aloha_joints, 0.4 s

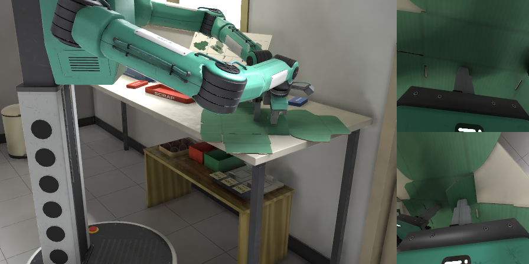R joints 69 24 -82 86 -97 66 -121, 619 4 51, 1 42 -91, -1 -91 -42, 0. L joints 79 33 -100 96 78 -75 65, 579 132 15, 0 0 -100, -1 -100 0, 0. Torso joints 633. Base. Camera 384 -1278 483, -1 94 -35, 100 1 0
[1.377, 0.569, -1.744, 1.674, 1.369, -1.313, 1.133, 0.00, 1.201, 0.427, -1.427, 1.507, -1.685, 1.154, -2.116, 0.00, 0.633, 0.000, 0.000, 0.000]

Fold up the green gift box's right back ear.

[1.367, 0.565, -1.749, 1.665, 1.362, -1.303, 1.129, 0.00, 1.188, 0.338, -1.467, 1.429, -1.737, 1.146, -2.089, 0.00, 0.632, 0.000, 0.000, 0.000]
